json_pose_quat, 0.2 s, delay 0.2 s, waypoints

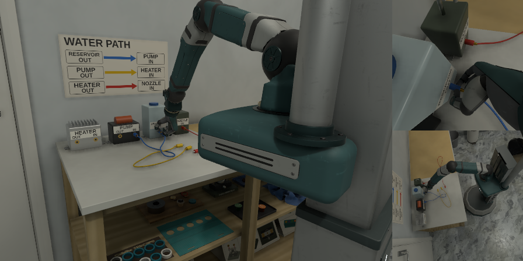R 736 -151 27, 67 41 -62, -14 -75 -65, 2, tips 17 35 105, 18 58 108, 6 45 62. Base. Camera -191 512 338, 69 -68 -25, -70 -72 2
{"arm": {"position": [0.736, -0.151, 0.027], "rotation": [0.302, -0.880, 0.185, -0.316], "gripper": 0.002, "thumb": [0.017, 0.035, 0.105], "index": [0.018, 0.058, 0.108], "middle": [0.006, 0.045, 0.062]}, "base": [0.000, 0.000, 0.000]}

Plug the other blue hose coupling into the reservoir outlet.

{"arm": {"position": [0.733, -0.152, 0.027], "rotation": [0.302, -0.880, 0.182, -0.319], "gripper": 0.000, "thumb": [0.020, 0.053, 0.095], "index": [0.023, 0.038, 0.094], "middle": [0.006, 0.045, 0.063]}, "base": [0.000, 0.000, 0.001]}
